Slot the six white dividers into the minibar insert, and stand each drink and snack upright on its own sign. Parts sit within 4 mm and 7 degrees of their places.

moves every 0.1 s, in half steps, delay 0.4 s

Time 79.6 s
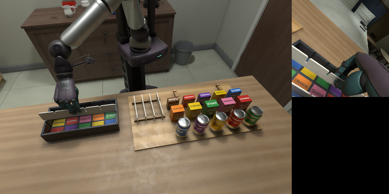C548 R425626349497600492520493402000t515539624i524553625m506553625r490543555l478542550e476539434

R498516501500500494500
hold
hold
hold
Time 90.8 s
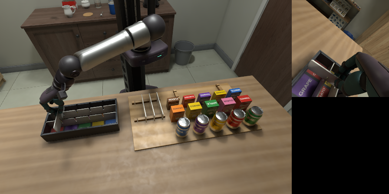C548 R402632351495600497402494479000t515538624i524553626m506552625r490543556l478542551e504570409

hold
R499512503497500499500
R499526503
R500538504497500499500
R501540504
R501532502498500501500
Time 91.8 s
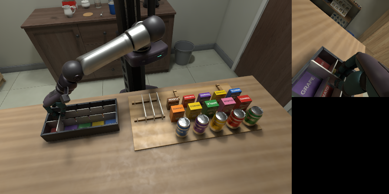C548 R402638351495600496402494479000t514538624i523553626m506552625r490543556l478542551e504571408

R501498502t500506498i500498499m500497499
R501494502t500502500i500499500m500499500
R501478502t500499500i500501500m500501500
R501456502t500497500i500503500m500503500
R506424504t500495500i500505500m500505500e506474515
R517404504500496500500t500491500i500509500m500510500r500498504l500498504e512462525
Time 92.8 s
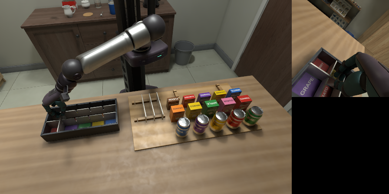C548 R402634351495600495402494479006t514535624i524556626m507556626r490543556l478542551e505569409

R582498512502412499500r500500502l500500502
R578498512502410499500r500500502
R580496511501410502500
R579496509501410502500r500499502l501500501e416444576
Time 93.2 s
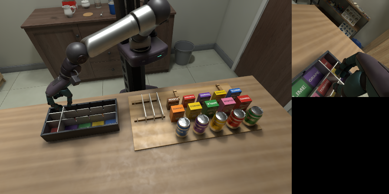C548 R414623353497600494410495456019t515530624i524564626m507564626r490541562l479539557e509555421

R579494509501410502500e430464556
R579496509500410500500e441480536
R579496509500408500500
R577498510500408500500
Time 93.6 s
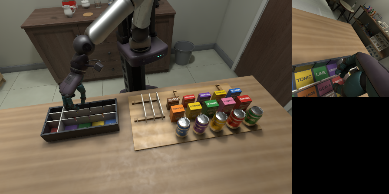C548 R428623355500600495445496416019t515530624i524564626m507563626r490541565l478539559e496536439

R577498510500408500500
R577500510503410501500
R577500510503410501500
R579500509503410501500
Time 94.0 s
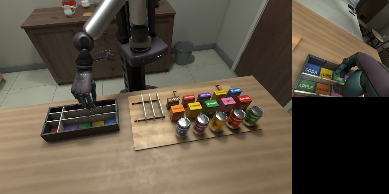C548 R442623356502600496497497400019t515530624i524564626m507563626r490540566l479539559e486531447

R578502512500410500500
R578500512500410500500
R578500512500410500500
R580500511501410502500e506526457
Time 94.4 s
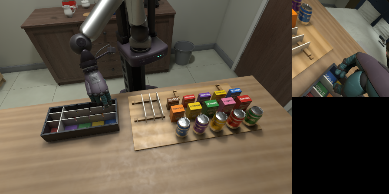C548 R456623357502600498550498414019t514530624i524564626m507563626r490540566l479539559e481532446

R582504510501410502500
R584512512501414502500
R587528513500428500500
R585544513498446501500
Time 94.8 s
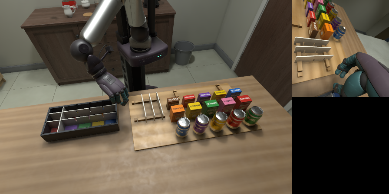C548 R470623359501600500588499453019t514530624i524564626m507563626r490540566l479539559e479535440

R565550511500468500500
R537548507
R512532504500496500500
hold
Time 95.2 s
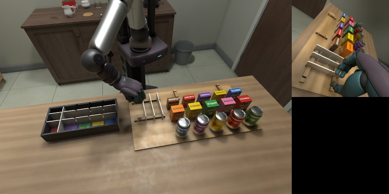C548 R485625360500600500600500503019t514530624i524564626m507563626r490540566l479539559e481539433

hold
hold
R500514504t501505500i500494500m500494500
R499530507
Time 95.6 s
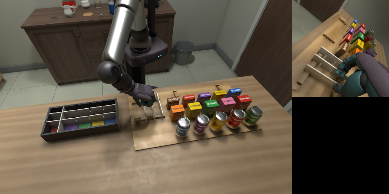C548 R493633361500600500598500517019t514530624i524564626m507563626r490540566l479539559e483542429

R498536505t500505500i500494500m500494500
R497528503t500505500i500494500m500494500
R499516503t500504500i500494500m500494500
R499508503t500505500i500494499m500494499
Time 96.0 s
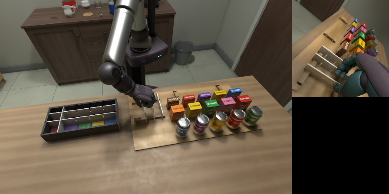C548 R494635362500600500599500517013t515533624i524561626m507560626r490540566l479539559e483542429

Rt500501499i500498499m500498499
Rt500506498i499497499m499498499r500500499l500500499
Rt501510496i499496498m499497498r500500497l500500497
hold
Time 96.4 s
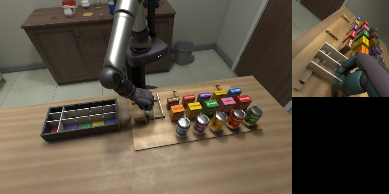C548 R493640362500600500599500517001t515537625i524554626m507553626r490540566l479539559e483544427

Rm500496498r500500497l501500497
R499496503r500500497
R499482503r500500497l501501498
R498460501r500500497l500500498
R489432500
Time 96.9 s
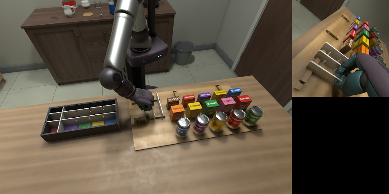C548 R493640362500600500599500517000t515538624i524553625m506553625r490540564l479539557e483544427

R474414500500506500500r500501497l500500498e500478528
R449420497499528498500
R431442493499552498500
R422466494499570498500r499501499l500501499
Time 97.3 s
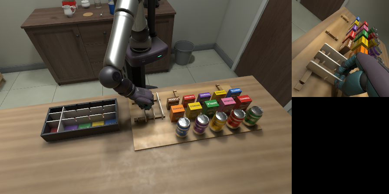C548 R493638362500600500599500517000t515538624i524553625m507553625r491540560l479540554e483543428

R429482494497580499500
R434492496497584499500
R436496496497586499500r500501499l500501499
R436498496497586499500
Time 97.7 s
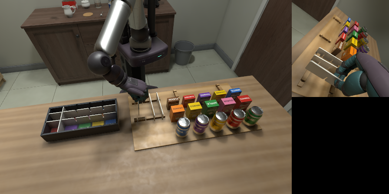C548 R486625361500600499600500503000t515539624i524553625m507553625r491541558l479540552e482539434

R438498495497586499500
R438498497496586501500
R438498497496586501500
R438498495496586501500
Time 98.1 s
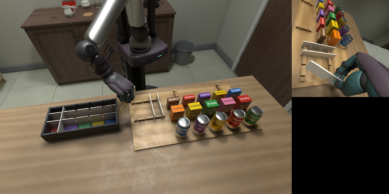C548 R474623360501600498589499455000t515539624i524553625m507553625r490542557l478541552e480534442

R438498495498584501500e530490522
R438498495499584503500e538494513
R438500495499586503500e545498504
R439500494497586503500e555506491
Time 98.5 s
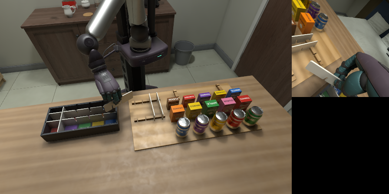C548 R463622359499600497554498416000t515539624i524553625m507553625r490542556l478542551e483530450

R439500494499586503500
R439500494500584504500
R439498492500586504500
R439498492500586504500
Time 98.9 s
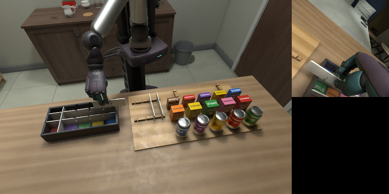C548 R451623358497600497504497400000t515539624i524553625m507553625r490542556l478542551e488529452

R438496490500586504500
R438496490500586506500e604622394
R436496491502584506500e575632392
R430498491501580504500e534628396
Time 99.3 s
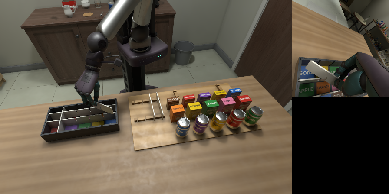C548 R440623357495600499454496411000t515539624i524553625m507553625r490542556l478542551e502533445

R422502493501572502500
R433512494501550502500
R454520497501526502500
R476518499500510500500
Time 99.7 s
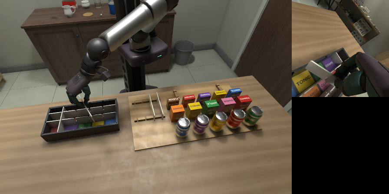C548 R429623355492600502416495446000t515539624i524553625m507553625r490542556l478542551e520552428

hold
hold
hold
hold
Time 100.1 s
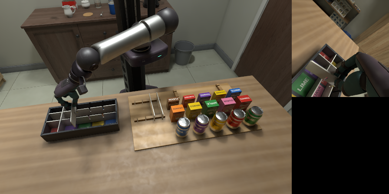C548 R418624354492600505403494477000t515539624i524553625m507553625r490542556l478542551e518567415

R499500503501504502500
R499500503503508501500
R499500503503508501500
R499500503
R499498503500502500500
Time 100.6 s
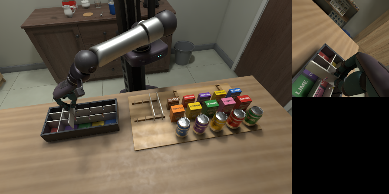C548 R417626354492600505402494479000t515539624i524553625m507553625r490542556l478542551e516568414

hold
hold
R500506500
R500512500
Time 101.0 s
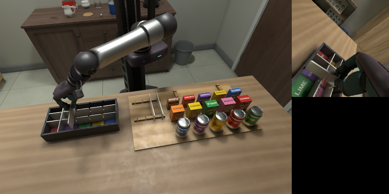C548 R416626354492599507402493483000t515539624i524553625m507553625r490542556l478542551e517570413

R499514498
R501512497
R500518500495500498500
R500524504490500497500
R499520507490502497500
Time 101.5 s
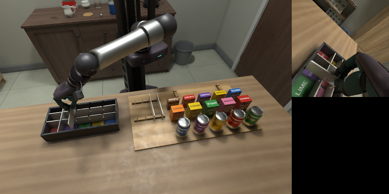C548 R416627354492599507402493483000t515539624i524553625m507553625r490542556l478542551e516570412

hold
hold
hold
hold
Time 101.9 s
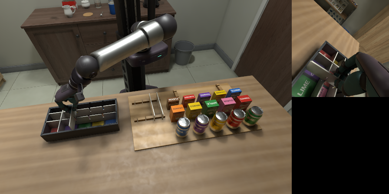C548 R416631353493600504402494483000t515539624i524553625m507553625r490542556l478542551e516571412

hold
hold
R498500501
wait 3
R501512502
R499526503498500501500
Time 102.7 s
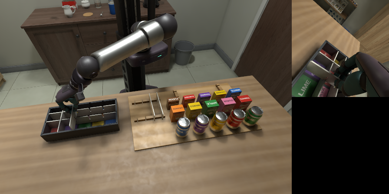C548 R416632354494600502401494484000t515539624i524553625m507553625r490542556l478542551e517571412

R500538504496500500500t502509498i498496499m499495498r500501499
R501540504
R501532502
R499522503
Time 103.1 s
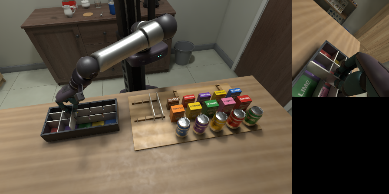C548 R416632354493600502401494484000t515539624i524552625m507553625r490542556l478542551e517571412

hold
hold
hold
Rt501505499i500498500m500497499
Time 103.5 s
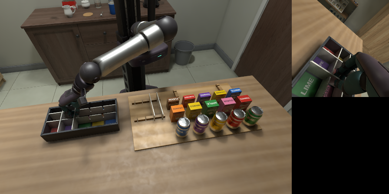C548 R416639354494600501401494484000t515539624i523553626m506553626r490543556l478542551e517573411

R499498503t499500500i500499500m500499500
R499484503t500498500i500502500m500502500
R501464502t500496500i500506500m500504500
R505432502t500491499i500511499m500511499r500499502l500499501e506478515
R517414506t500493500r500498506l501497503e513470523
R557430514t500496500i500505500m500506500r500498506l501498505e545474536
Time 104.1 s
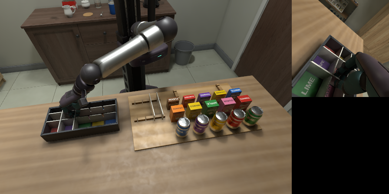C548 R416640354494600500401494484000t515538625i524553626m506553626r490543556l478542551e517573411

R599458521499498498500r500497504l500499503e575480552
R630484528t500501500r500500504l500500502e594492564
R639494529500500496500l500501503e597498569
R641498530500500496500r500501503e594504572
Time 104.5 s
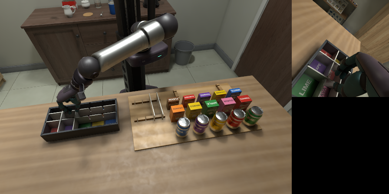C548 R417631354494600500401494484017t515530624i523562625m506562625r490541558l478540552e518570413

R639498531500500496500l500500503
R639500531500500496500
R639500529500500496500
R639500529500500496500
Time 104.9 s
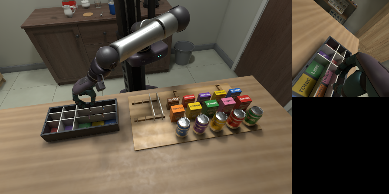C548 R437625357495600500402495483019t515530625i523563626m506564626r490540564l478539556e533567424

R639500529500498496500e562518581
R639502529e557522578
R636508528502500495500e549524573
R622520525e540526564
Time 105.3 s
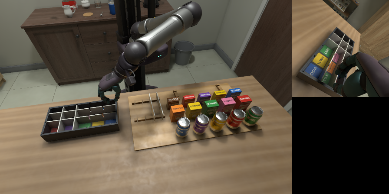C548 R462625362497600499401497483018t515530625i523563626m506564626r490540566l478539559e548568438

R601534522e535532549
R566540515
R535540507
R510526504
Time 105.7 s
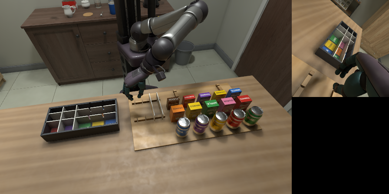C548 R487626367499600499402498483018t515530625i523563626m506564626r490540566l478539559e558572452

R501514502
hold
hold
hold
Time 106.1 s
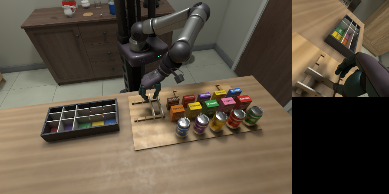C548 R501632370499600500401499483018t515530625i523563626m506564626r490540566l478539559e563577459

hold
hold
hold
R496498500
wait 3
R497516503t500506500i500494500m500494500
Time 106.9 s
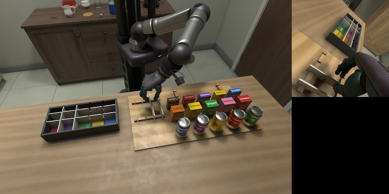C548 R502634370500600500401500483018t515530625i523563626m506564626r490540566l478539559e564577459

R497532508
R497536508t500506500i500494500m500494500
R498528505t500505500i500494500m500494500
R496518501t500505500i500494500m500494500
R496510501t500505500i500494500m500494500
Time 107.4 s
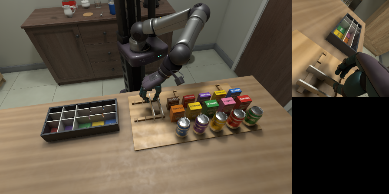C548 R502634370500600500401500483016t515531625i524562626m506562626r490540566l478539559e564577458

Rt501503499i500498499m500499499
Rt501508497i499497498m500498498r500500499l501500499
Rt501511496i499496498m500497498r500500497l501500497
Rt501509497m500496498
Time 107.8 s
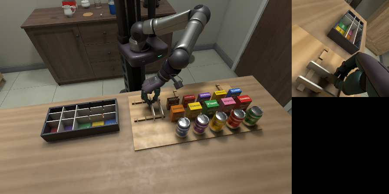C548 R502640371500600500401500483002t515538625i524554626m506554626r490540566l478539559e564579459

Rt501509497i499494498m499495498r500500497l501500497
R498496501r500500497
R498482501l500500498
R496460500r500500497l500500498
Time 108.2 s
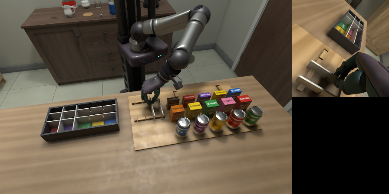C548 R501640371500600500401500483000t515539624i524554626m506554626r490540564l479539558e564579458

R479430496
R458412491500498500500m500496498r500501497l500501498
R420418482e466458464
R387440476501498502500e459466441
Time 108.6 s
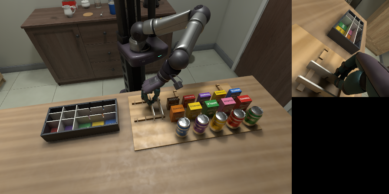C548 R501640371500600500401500483000t515539625i524553626m506553626r491540561l479539555e564579459

R361466471504498505500r499501499l500501499
R352486469504498505500
R349496468504498505500
R347498468502498506500r500501499l500501499
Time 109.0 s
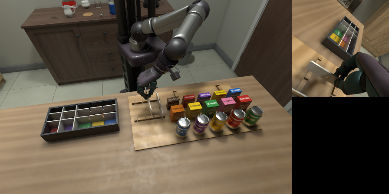C548 R495627369500600500402500482000t515539625i524553626m506553626r491541558l479540552e561572457

R347498468503498507500e426498411
R350498469503498507500e422504413
R359502470
R376504474501498504500
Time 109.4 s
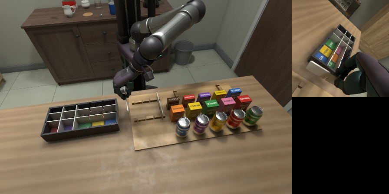C548 R470622364497600503402498481000t515539625i524553626m506553626r490542557l478541552e550567442

R408512481
R444518490499500503500
R473516496
hold
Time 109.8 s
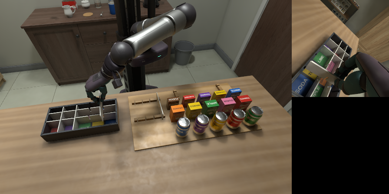C548 R444622358494600505402495480000t515539625i524553626m506553626r490542556l478542551e536567427

hold
hold
hold
hold
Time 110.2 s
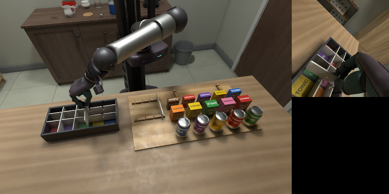C548 R431625356493600506402494480000t515539625i524553626m506553626r490542556l478542551e528567420

hold
R501498504
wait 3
R500500500501506497500
R501502502500510496500
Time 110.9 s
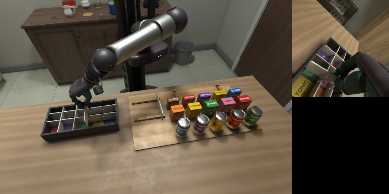C548 R431625356492600505402494480000t515539625i524553626m506553626r490542556l478542551e528568420

R499502503500510496500
R499502503501506497500
hold
hold
hold
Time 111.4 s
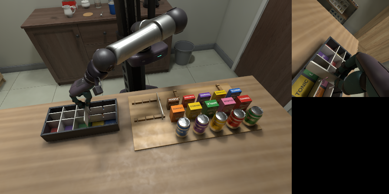C548 R432626356494600506402495482000t515539625i524553626m506553626r490542556l478542551e527568419

R499504503
R498510501
R499514498
R499514498498500501500
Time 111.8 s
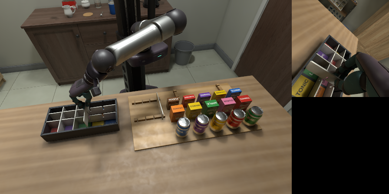C548 R432626356495600506401496485000t515539625i524553626m506553626r490542556l478542551e527569419

R500518500493500499500
R499524507488500498500
R499518507
R500510504
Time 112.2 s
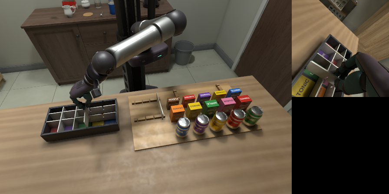C548 R431628356495600506401496485000t515539625i524553626m506553626r490542556l478542551e527569418

hold
hold
Rt502510497i498494498r500501500
R499502503
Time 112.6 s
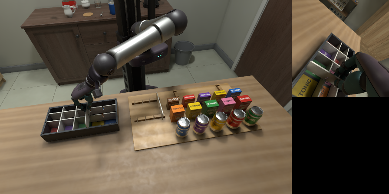C548 R431631356496600502401496485000t515539625i524553626m506553625r490542556l478542551e528569419

R499514503
R499526503497500499500
R499536503
R499538503496500500500
R499532503e506518493
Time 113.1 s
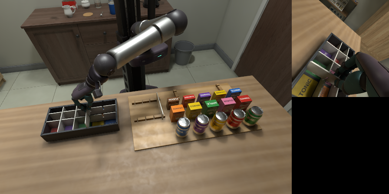C548 R431632356496600501401496485000t515539625i524553626m506553625r490543556l478542551e528569419

R499522503
hold
hold
R499500503
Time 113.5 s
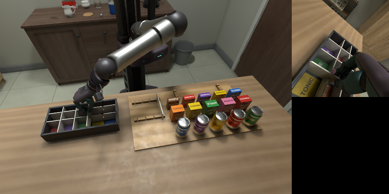C548 R431637356496600500401496485000t515539625i524553626m506553625r490543556l478542551e528571418

hold
hold
Rt501505498i499497499m500498499
R501494502t500499500i500499500m500499500
R501478502t500498500i500502500m500502500
